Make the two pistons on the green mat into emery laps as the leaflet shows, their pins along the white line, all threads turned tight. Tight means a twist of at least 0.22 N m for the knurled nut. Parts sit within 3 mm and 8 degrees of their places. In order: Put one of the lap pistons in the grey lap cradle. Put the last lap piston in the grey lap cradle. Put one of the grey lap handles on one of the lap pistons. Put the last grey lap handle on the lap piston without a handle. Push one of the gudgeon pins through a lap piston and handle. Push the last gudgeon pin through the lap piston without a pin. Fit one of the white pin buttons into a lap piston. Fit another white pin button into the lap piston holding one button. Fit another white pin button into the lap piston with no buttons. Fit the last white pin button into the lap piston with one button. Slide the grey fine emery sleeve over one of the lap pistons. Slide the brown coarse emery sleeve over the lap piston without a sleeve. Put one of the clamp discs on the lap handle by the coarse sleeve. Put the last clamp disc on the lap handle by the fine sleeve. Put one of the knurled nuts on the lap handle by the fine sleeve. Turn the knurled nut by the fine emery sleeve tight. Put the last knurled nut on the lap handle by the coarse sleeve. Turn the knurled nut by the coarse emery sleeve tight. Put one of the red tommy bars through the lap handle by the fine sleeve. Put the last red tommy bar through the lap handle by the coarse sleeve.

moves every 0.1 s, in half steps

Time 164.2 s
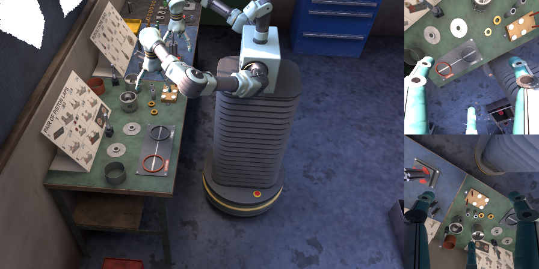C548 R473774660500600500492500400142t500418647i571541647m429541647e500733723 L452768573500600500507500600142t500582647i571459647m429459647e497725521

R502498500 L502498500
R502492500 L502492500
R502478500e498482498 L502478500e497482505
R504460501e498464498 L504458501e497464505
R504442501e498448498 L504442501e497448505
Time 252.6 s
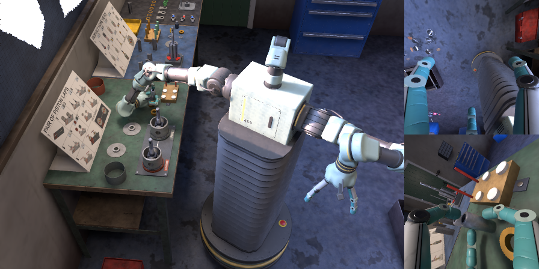C548 R439838638555521581488598483039t500473632i523514633m476514633e449769597 L611753416500600500402500478142t500582647i571459647m429459647e674724425

Rt500511500i490494500m510494500
Rt500503499i496498498m503498498
Rt500507495i491495493m507496494
Rt500511492i485492488m513493489
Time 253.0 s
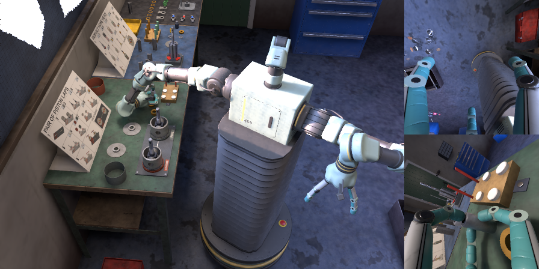C548 R439837638555521581488598483027t500478632i518510632m481510631e449769597 L612753416500600500402500478142t500582647i571459647m429459647e674724425

Ri487493490m513493492
Ri486494490m514493491
Rt500510494i485494490m515494491
hold
hold
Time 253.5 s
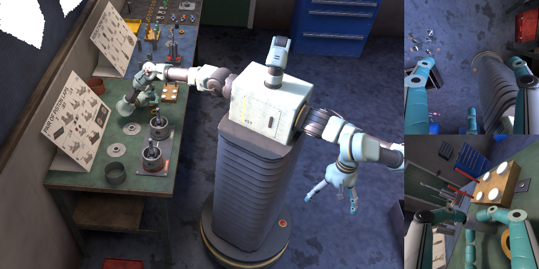C548 R439837638555521581488598483025t500480631i518508631m481509631e449769597 L612753416500600500402500478142t500582647i571459647m429459647e674724425

R503488496
R500472488
R493456456489498492500
R486446419477494483500t500503499i490498494m511497494
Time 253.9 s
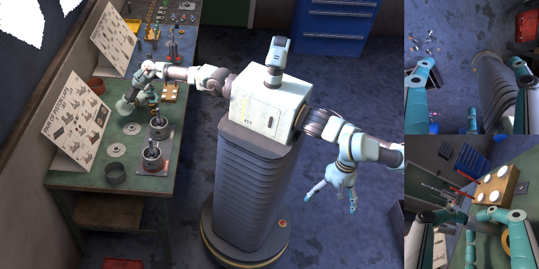C548 R439834636555521581489598481022t500483629i517508631m481509631e448765597 L611753416500600500402500478142t500582647i571459647m429459647e674724425

R481442384459486469500t500502499i490499494
R479442367447480460500t500503498i488498493m512496493
R476446360431470447500t500505497i486497491m514495491
R477450365419462438500t500506497i485496490m516494490
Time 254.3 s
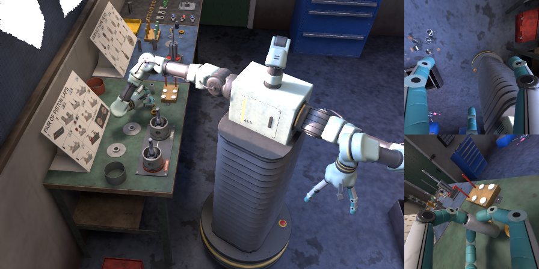C548 R435826615552532579512589456022t500483630i517508631m481509631e446757596 L611753416500600500402500478142t500582647i571459647m429459647e674724425

R479454375414452433500m516495490
R482456388412444433500t500505496i487493490m514494490
R486460399411438435500t500502498m514495491
R491462406413432435500t500501499i487495492
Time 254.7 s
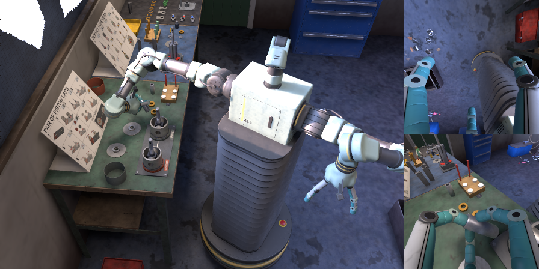C548 R431819595545552573557546432018t500487627i517506630m482506630e446751596 L611753416500600500402500478142t500582647i571459647m429459647e674724425

R494466411417426438500i487496492
R495466415420420443500t500502499
R499466418421414447500
R501466418425408450500m514497492
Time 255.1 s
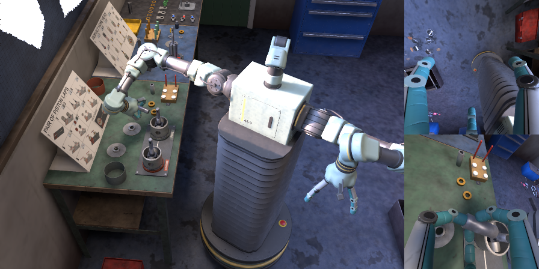C548 R430815582537568564587498451018t500486627i517506630m482506630e446746597 L611753416500600500402500478142t500582647i571459647m429459647e674724425

R503466417428402452500
R505468415433398458500
R506466411436394462500
R509464406439392467500
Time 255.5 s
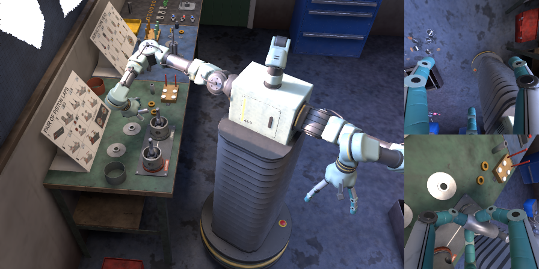C548 R430810565524584548591463519018t500486627i517506630m482506630e447743598 L611753416500600500402500478142t500582647i571459647m429459647e674724425

R513460397445388472500
R518458385450386475500
R525456372457390483500
R530452363464400488500e465562431
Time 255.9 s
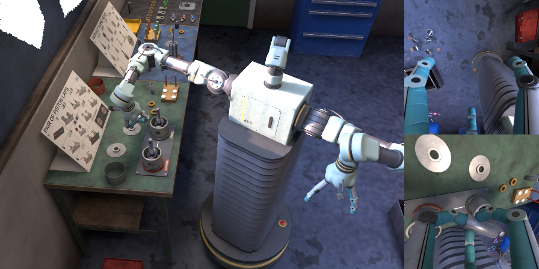C548 R432804546511594533552467578018t500486627i517506630m482506630e445747595 L612753416500600500402500478142t500582647i571459647m429459647e674724425

R536452358471414492500e460560408
R538450357478430496500e457542385
R538454365486454499500e459516381
R536456375492474500500e464490376
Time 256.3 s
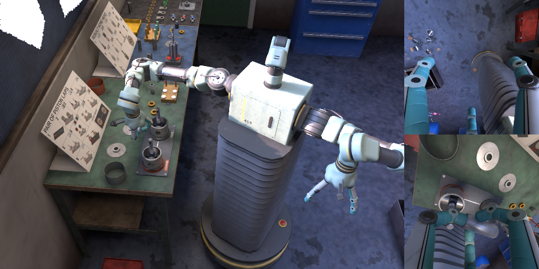C548 R437797523503598522513478597018t500486627i517506630m482506630e438755578 L611753416500600500402500478142t500582647i571459647m429459647e674724425

R537472381e471482382
R538498377e479490377
R537538383e487508385
R531582400m513497493e495528405
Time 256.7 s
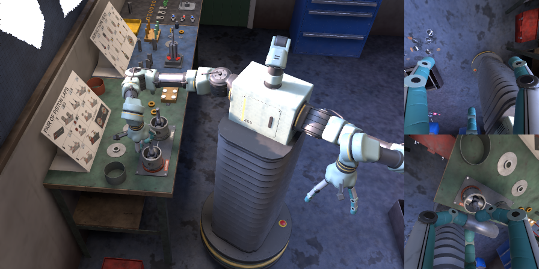C548 R443796502501598521508479597018t500486627i517506630m482506630e434753558 L612753416500600500402500478142t500582647i571459647m429459647e675724425

R521618427e502548431
R514642452
R508648471t500501500
R505642487
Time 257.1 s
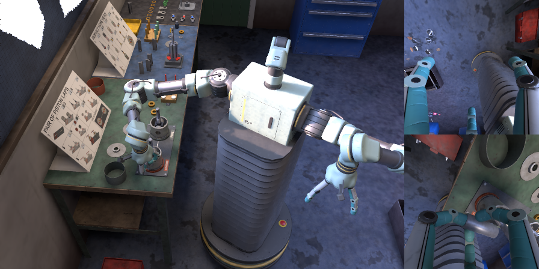C548 R446818491502598521508479597018t500486627i517506630m482506630e435763549 L612753416500600500402500478142t500582647i571459647m429459647e675724425

R503624495
R502594500i488497493m512498493
R502562502
hold
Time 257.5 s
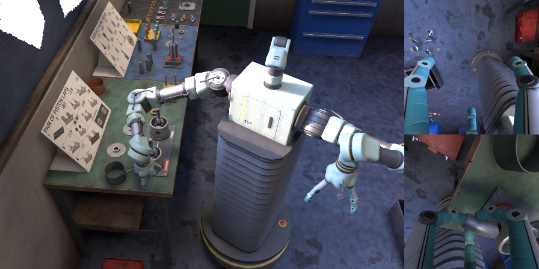C548 R446834490502598521508479597018t500486627i517505630m482506630e438775548 L612753416500600500402500478142t500582647i571459647m429459647e675724425

R502510502
Ri488498493
hold
hold
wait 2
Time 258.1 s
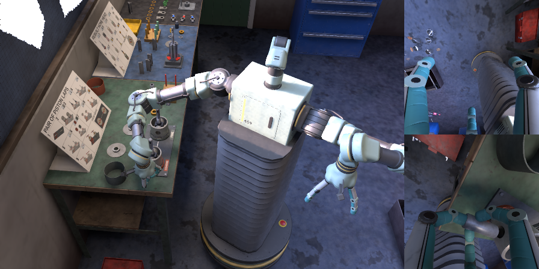C548 R446837490501598520509480598018t500486627i517505630m482506630e438776549 L612753416500600500402500478142t500582647i571459647m429459647e675724425

R505496517487500501500
R506496528477498501500
R506496530477498501500
hold
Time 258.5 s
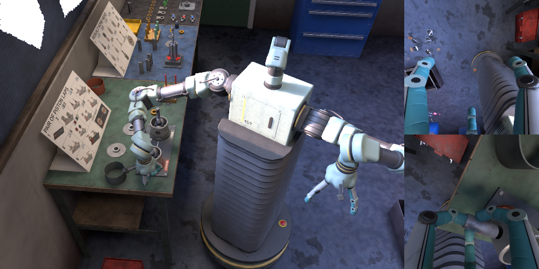C548 R447837493501599512508488599018t500486627i517505630m482506630e439776557 L612753416500600500402500478142t500582647i571459647m429459647e675724425

hold
hold
hold
hold
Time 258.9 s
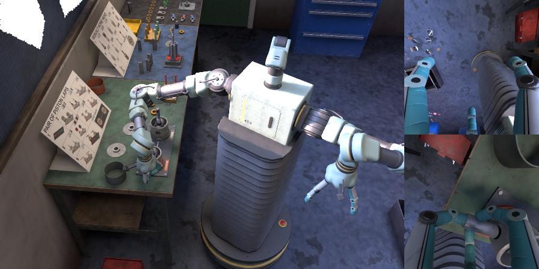C548 R447837494501600509508491599018t500486627i517505630m482506630e439776559 L612753416500600500402500478142t500582647i571459647m429459647e675724425

hold
R502496502
hold
hold
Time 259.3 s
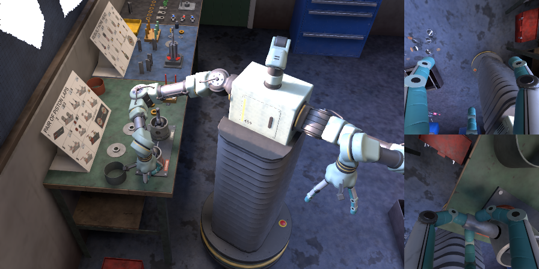C548 R447837494501600509508491599018t500486627i517505630m482506630e439776559 L612753416500600500402500478142t500582647i571459647m429459647e675724425

hold
R502496502
R503496507
R502496511
R501496513
R501496513
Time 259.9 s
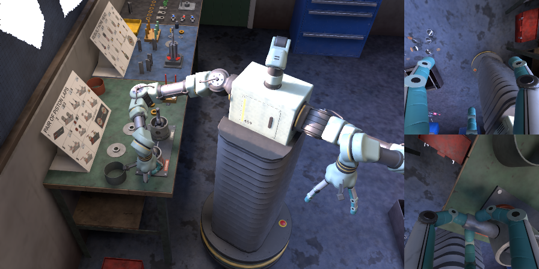C548 R447837495501600509508491599018t500486627i517505630m482506630e439776560 L612753416500600500402500478142t500582647i571459647m429459647e675724425

R501496513
R502498511
hold
hold
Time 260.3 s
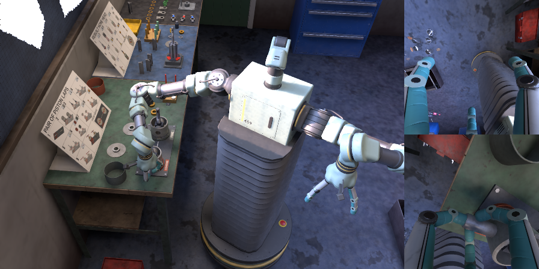C548 R447837496501600509508491599018t500486627i517505630m482506630e439775561 L612753416500600500402500478142t500582647i571459647m429459647e675724425

R501496504m511498494
hold
R502496502
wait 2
R501496504
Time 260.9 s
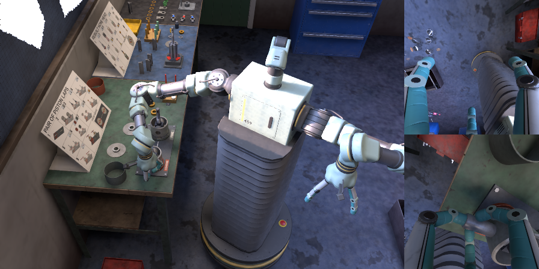C548 R447837497501600509508491599018t500486627i517505630m482506630e439775561 L612753416500600500402500478142t500582647i571459647m429459647e675724425

R502496511
R502496519
R503498523
R503498525
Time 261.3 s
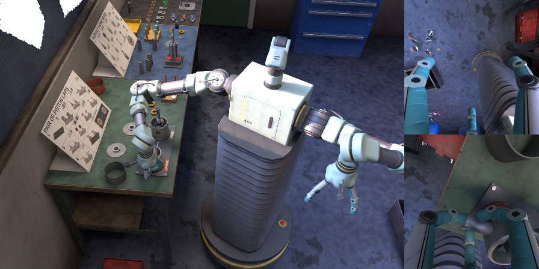C548 R447837499501600509508491599018t500486627i517505630m482506630e439774563 L612753416500600500402500478142t500582647i571459647m429459647e675724425

R503498525
R504496521
R503496515
hold
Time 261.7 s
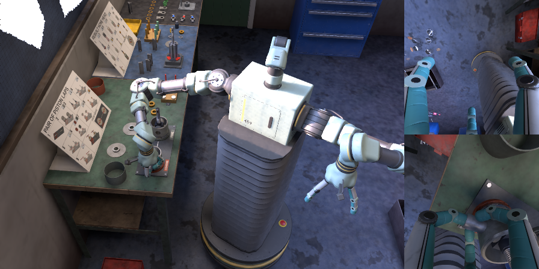C548 R448837502501600509508491599018t500486627i518505630m482506630e439773566 L612753416500600500402500478142t500582647i571459647m429459647e675724425

R501498504
hold
hold
Rt500500499i505503498m495503498
Rt500500499
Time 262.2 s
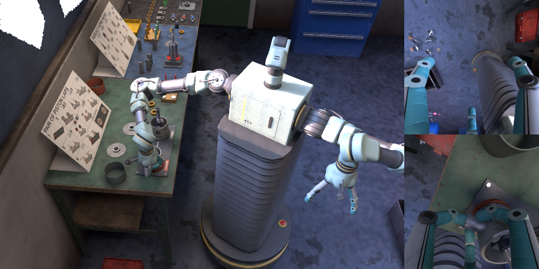C548 R448837502501600509508491599020t500486627i519506629m481507628e439773567 L612753416500600500402500478142t500582647i571459647m429459647e675724425

Rt500500501i510506505m490506505
Rt500500501i509508505m491507505
Ri509508504m491508504
Ri510508504m490508504
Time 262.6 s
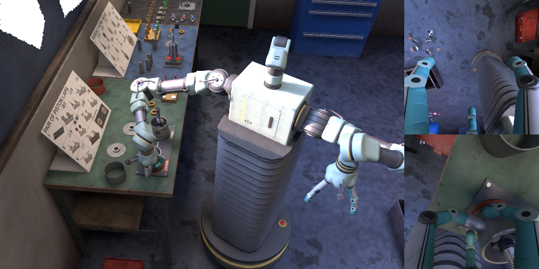C548 R448837502501600509508491599038t500486628i530515633m470515633e439773567 L612753416500600500402500478142t500582647i571459647m429459647e675724425

Ri511507503m489507503
Ri511507502m489507502
Ri512507502m488507502
Ri511507501m489506501
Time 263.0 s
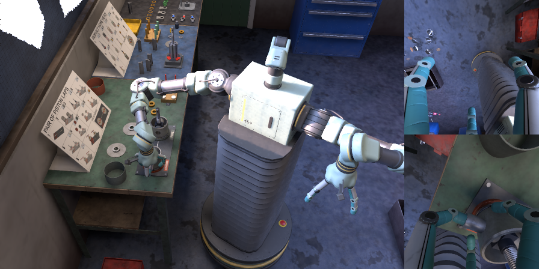C548 R448837502501600509508491599060t500486628i544523637m456524637e439773567 L612753416500600500402500478142t500582647i571459647m429459647e675724425

Ri509505501m492505501
Ri507504501m494504501
Rt500500499m495503501
Ri504502502m496502502
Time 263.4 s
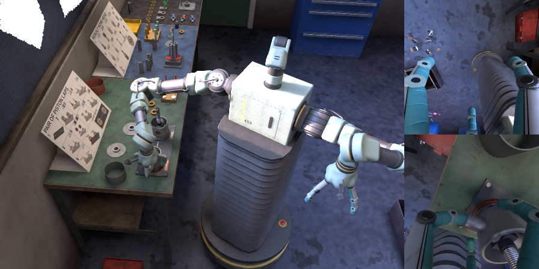C548 R448837502501600509508491599072t500486628i552528638m448528638e439773567 L612753416500600500402500478142t500582647i571459647m429459647e675724425

Ri504502502m496502502
R502500502i504502502m496502502
R501500504i504502501m496502501
R503500507i505503501m496502501
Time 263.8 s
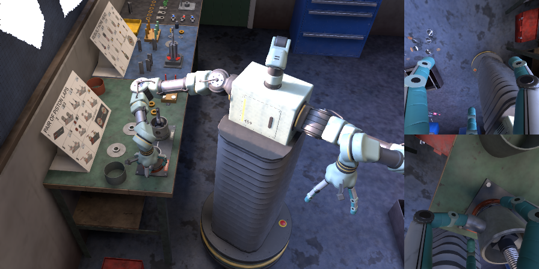C548 R448837503501600509508491599080t500486627i557531641m443531640e439773567 L612753416500600500402500478142t500582647i571459647m429459647e675724425

R502498509i505503501m496503501
Ri505503501m496503501
R501498506i504503501m496503501
Ri503502500
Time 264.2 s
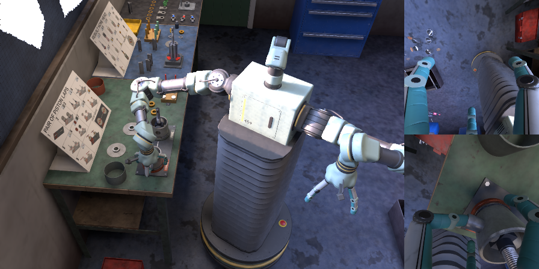C548 R448837503501600509508491599088t500487627i563534642m438534641e439773568 L612753416500600500402500478142t500582647i571459647m429459647e675724425

hold
Rm499500500
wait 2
R501500504
R503502507502500500500
R502500509515500499500
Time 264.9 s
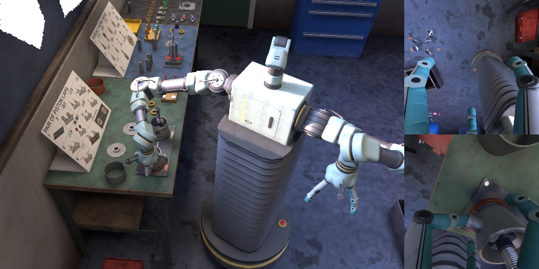C548 R448837504501600510508490599090t500487627i564535642m437535642e439773568 L612753416500600500402500478142t500582647i571459647m429459647e675724425

R504498511527500497500
R501496513537500498500
R501496515544498497500
R501496516544498497500
